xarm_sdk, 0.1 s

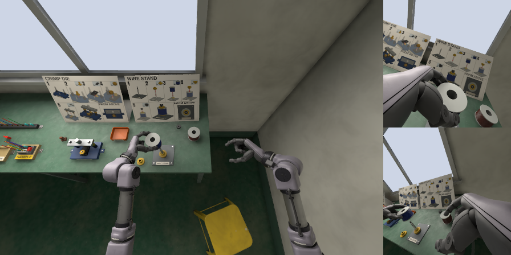R 440 -173 231, -7 82 -57, 100 9 0, 36, tips 15 11 124, 24 82 126, 5 44 74, -11 40 66, -27 38 59. L 516 196 177, 39 -69 -61, -87 -48 -2, 61, tips 15 -9 124, 24 -85 125, 5 -85 125, -12 -42 56, -28 -40 51. Base. Head 0 62. Camera 224 0 872, 47 0 -88, 0 -100 0
right.set_servo_cartesian([439.9, -172.6, 231.5, -179.9, -55.1, 95.0])
right.set_gripper_position(320)
right.move_thumb(14.8, 11.4, 124.3)
right.move_index(23.6, 81.6, 125.9)
right.move_middle(5.0, 43.6, 74.4)
right.move_ring(-11.3, 40.2, 66.2)
right.move_little(-27.0, 37.5, 59.4)
left.set_servo_cartesian([515.7, 196.2, 177.1, -178.5, -52.5, -62.2])
left.set_gripper_position(538)
left.move_thumb(14.8, -9.1, 124.4)
left.move_index(24.0, -85.0, 125.1)
left.move_middle(5.0, -84.7, 125.1)
left.move_ring(-11.7, -42.2, 55.8)
left.move_little(-27.6, -39.7, 51.4)
base.move(0.0, 0.0, 0.0)
head.move(0.1, 62.0)

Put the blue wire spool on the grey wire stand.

right.set_servo_cartesian([440.4, -172.0, 231.4, -180.0, -55.1, 95.1])
right.set_gripper_position(321)
right.move_thumb(14.7, 11.3, 124.3)
right.move_index(23.7, 81.7, 125.9)
right.move_middle(5.0, 43.5, 75.2)
right.move_little(-27.0, 37.5, 58.8)
left.set_servo_cartesian([501.1, 176.3, 173.9, -179.0, -53.0, -64.4])
left.set_gripper_position(405)
left.move_thumb(16.9, -32.0, 121.4)
left.move_index(23.0, -75.2, 125.0)
left.move_middle(5.0, -73.5, 123.6)
left.move_ring(-11.6, -42.6, 55.4)
left.move_little(-27.5, -40.1, 50.9)
